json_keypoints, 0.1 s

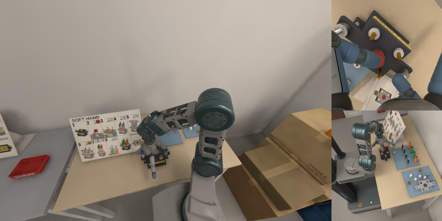R 352 167 106, 3 -4 -100, 4 100 -3, 31, tips 0 -25 128, 124 0 138, 0 25 128, -124 0 138. Base. Camera 22 148 746, 74 -13 -67, -17 -99 0
{"arm": {"points": [348.5, 171.0, 226.3, 350.6, 141.3, 107.3, 352.7, 192.2, 105.6], "thumb": [0.0, -25.0, 127.6], "index": [123.6, 0.0, 138.3], "middle": [0.0, 25.0, 127.5], "ring": [-123.7, 0.0, 138.4]}, "base": [0.0, 0.0, 0.000]}

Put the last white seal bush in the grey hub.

{"arm": {"points": [363.4, 161.6, 232.3, 368.8, 127.6, 114.6, 362.5, 178.0, 110.8], "thumb": [0.0, -25.7, 127.6], "index": [123.6, 0.0, 138.2], "middle": [0.0, 25.1, 127.4], "ring": [-123.9, 0.0, 138.2]}}
